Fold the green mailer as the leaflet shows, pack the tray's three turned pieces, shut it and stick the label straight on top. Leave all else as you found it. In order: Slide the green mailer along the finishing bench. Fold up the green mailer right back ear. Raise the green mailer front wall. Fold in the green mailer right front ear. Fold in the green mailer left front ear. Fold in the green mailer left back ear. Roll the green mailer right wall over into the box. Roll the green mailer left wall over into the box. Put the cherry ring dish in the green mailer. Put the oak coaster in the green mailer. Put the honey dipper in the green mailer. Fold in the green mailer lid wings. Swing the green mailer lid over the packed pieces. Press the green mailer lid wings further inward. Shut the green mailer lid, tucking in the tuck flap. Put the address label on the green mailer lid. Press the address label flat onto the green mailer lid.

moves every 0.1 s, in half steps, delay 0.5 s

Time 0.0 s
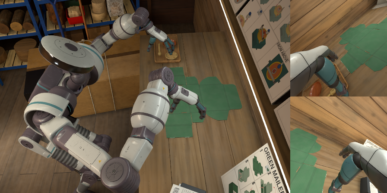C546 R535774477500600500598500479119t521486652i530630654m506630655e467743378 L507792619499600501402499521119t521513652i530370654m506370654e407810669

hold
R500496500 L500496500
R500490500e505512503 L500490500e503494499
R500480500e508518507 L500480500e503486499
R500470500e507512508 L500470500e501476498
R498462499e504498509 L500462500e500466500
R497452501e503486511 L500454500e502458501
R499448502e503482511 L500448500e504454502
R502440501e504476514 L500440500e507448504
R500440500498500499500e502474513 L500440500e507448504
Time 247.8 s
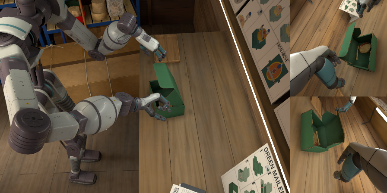C546 R510781481564574480554475580016t522533653i523584655m509554593e398691392 L499766575512596524410501544058t522481653i534403654m509402654e412793627

L536490475470458534500e562434548
L536494475468458534500e548448531
L536494475468458534500e537460515
L534492475470460532500e529464514
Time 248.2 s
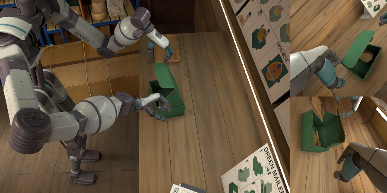C546 R510781481564574480554475580016t522533653i523584655m509554593e398691392 L506764569484599504403484517058t522481653i533403654m509402654e428783627

L529494480474466526500e521470517
L519498485479474520500e513480515
L509500491489484511500e507492510
hold
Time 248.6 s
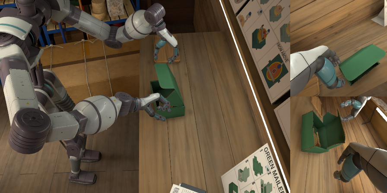C546 R510781481564574480554475580016t522533653i523584655m509554593e398691392 L513761562462589474409458492058t522481653i534403654m509402654e439771633

L500500500
hold
hold
hold
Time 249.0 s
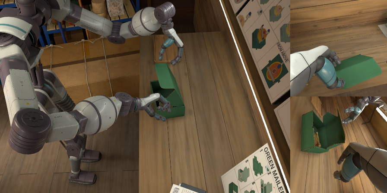C546 R510781481564574480554475580016t522533653i523584655m509554593e398691392 L516760558457580458417447484058t522481653i534403654m509402654e442766636

Ri500501500
Rt500495501i500507502m499500505
Rt499481502i502521503m498505525
Rt500469501i505534501m498531550
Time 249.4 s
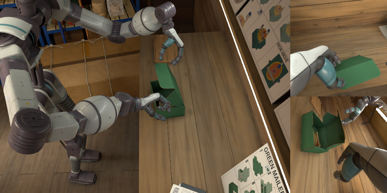C546 R510781481564574480554475580016t522533653i523584655m509554593e398691392 L517760558457580457417447483058t522481653i534403654m509402654e442766636

Rt501466499i509535497m500558551
Rt501473497i507523496m502567532
Rt500484496i505511497m502540509
Rt500493498m501521501
hold
Rt500499500m500505500
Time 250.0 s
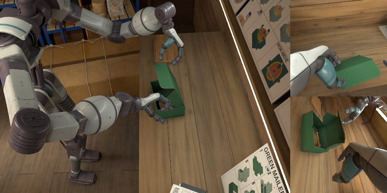C546 R510781481564574480554475580078t521503655i528619656m507584645e398691392 L516760558457580457417447483058t522481653i534403654m509402654e442766636

R498500498500500502500t500504501i500495501m500498500 L502502494
R495496488505504508500t500507501i500491501m500494500 L506508468e510486503
R492492475509510513500t500510501i500489501m500491500 L507516437498502498500e521470507
R489488465511514517500t499510500i500490500m500490500e473484490 L509524431e523462516
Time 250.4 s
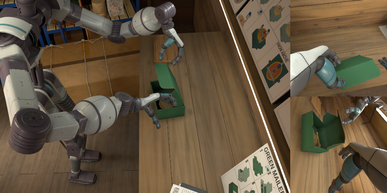C546 R510781481564574480554475580119t522487652i533629654m509627655e398691392 L517760558457580457417447483058t522481653i534403654m509402654e442766636

R487488463511514519500t499510500i500490500m500489500e469490488 L504534444500500496500t500498500i500501500m500501500e516470523
R485490461514516521500t500510500i501490500m500489500e467492486 L486534467503498484500t500496500e494494532
R487484459514516523500t500511500i501490500m500489500e467486488 L465528483504500470500t500491499i500503500m500503499e471520540
R485484455516518523500t500511500i500490500m500489500e467486488 L451522492503500462500t500499500i500502500m500502500e457532543
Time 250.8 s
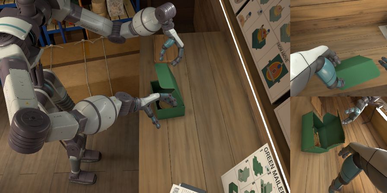C546 R509780480561577480556475579110t522493653i533622655m509625655e396689391 L517762554457580457417447484058t522481653i534403654m509402654e444764636

R485486453516518523500t500511500i500490500m500489500e467486488 L449524492505500462500t500499500i500501500m500501500
R484490449516518523500t500510500i500489500m500489500e467490490 L457522491506500466500t500502500i500499500
R486492447516518523500t500509500i500489500m500489500e467494490 L467522492504500470500t500502500m500499500
R486494445515518517500t500509500i500489500m500490500e457510487 L473522494504500472500t499503500
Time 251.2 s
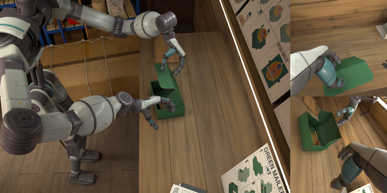C546 R506779472548586482568477570084t521506653i534609655m509611655e390687389 L517768545463583459413453483055t522479653i534403654m509403654e444761642

R484504443515520509500t500509500i500489500m500490500e449528486 L474526496504500474500t499504500i500499500m500499500
R482502439512522501500t500510500i500494500m500494500e439528484 L473524494504500474500
R481500437512524497500t500508500i500496500m500494500e439518486 L475520494504500474500t499503500
R481506437512524495500t500504500i500498500m500496500e445514490 L476526496504500476500t500502501m500501501
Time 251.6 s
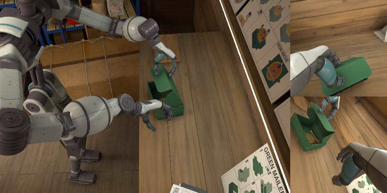C546 R502776463532594486579482559056t521519653i534595655m509597655e382685386 L509772543485592463404477482052t522477653i534405654m509404654e436767649

R485512437512522493500t500500499m500499500 L480528495504500476500
R488508439509522491500t500506499i499496499m500497499 L484526495504500476500
R486512439510522493500t500501500i500499500m500499500 L486528495504500476500t499499500
R484512439510522493500t500504499i500498499m500497499 L486526497504498476500t499496499m500502499
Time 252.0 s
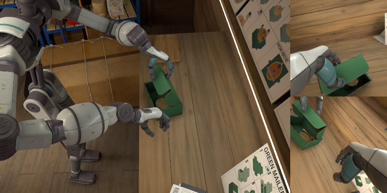C546 R498776449525596492588480543032t521531653i534583655m509585655e371689383 L504776542505594466402499482058t521481653i534403654m509402654e430771653

R485510437509522491500t500499500i500502500m501500500 L486524497504498474500t500493499i500503500m500504499
R486514439509522491500 L488526497506500475500i500505500e473514514
R490512441511522491500t500498501 L492524499506500475500i499506500e477510514
R492514444511522491500m500501500 L496522498504500476500t499496500i499507500m499505500
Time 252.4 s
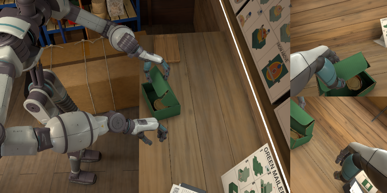C546 R495778437528596495592474528025t522535653i533580654m509582654e361692382 L501780542521593469403516482061t522483654i534402654m509402655e424774656

R494518444509524491500 L496526498504500476500t499495499m499505499
R496522450505522488500 L496530498506500471500t499494499i499508499
R501522456501518482500 L498528500508500465500t500492499i499509499m500505499
R503524462496516478500 L498528500507500463500t500492500i500509499m500505500e467516508
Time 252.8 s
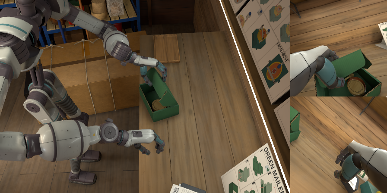C546 R493780425533594498594467511026t521535653i533582654m509581654e353694381 L500783542538588472408534483055t522478653i534402655m509404654e419777658

R506524466494516478500 L498530500506500466500i500510499m500506500e470514506
R510526469494516476500 L500526500506500468500t500493499m500506499e476514504
R514530473494516476500 L500530500506500473500e476514502
R516532473494518476500 L500528500505500480500t500495499m500502499e482512499
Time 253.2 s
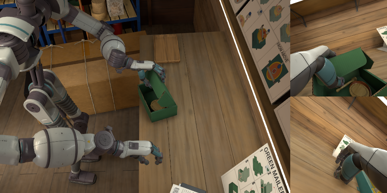C546 R493784415541591497591459496027t521534653i533582654m509582654e350694381 L500787541555580475417553484048t522474652i533404654m509407654e413781659

R518528473494518474500 L502522500501500488500t500495499i499507499
R516534475494518476500 L498524500500500498500t501492499i499508499m500503499
R516534475494516476500 L498522500499500508500
R516530477494516478500e559522510 L498518500497500518500m500504499
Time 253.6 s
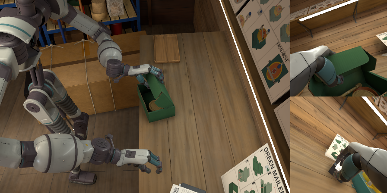C546 R494789409552585490584447488027t521534653i533582654m509582654e354696381 L500790541570568478429569487039t522470652i534409654m509413653e408783660

R515530479495514480500 L498518498496500528500m500506499
R515524481495514482500 L494516498495500536500
R511524481495512484500 L492514497493502543500e520490499
R507516489495508490500 L494516496493502547500e528486498
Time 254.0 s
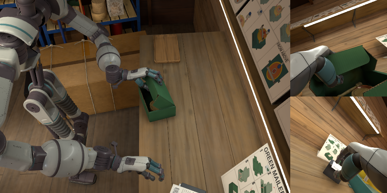C546 R498794403564575481572433481027t521534653i533582654m509582654e363701383 L499793541575563479434574487037t521469652i534410654m509412653e406784660

R504508496498504496500 L496516496494502551500t501492499i498513499m499513498e532484496
L496520496494502553500t501489498e531486492
L502508500493502549500t501491498i499505499m499508498e533482492
L500510500493502547500m499505499e531484492
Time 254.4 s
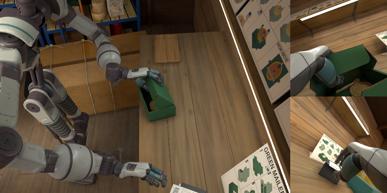C546 R501799398571565473560424477027t521534653i533582654m509582654e373705385 L498794541564573476423562484045t522470652i534404655m510405654e407784660

L500512500493502547500e529486490
L498522500495500546500t500497499i500504499m499507499e527490488
L498530498495502544500i499507500e523492486
L496536498495502540500e517496489
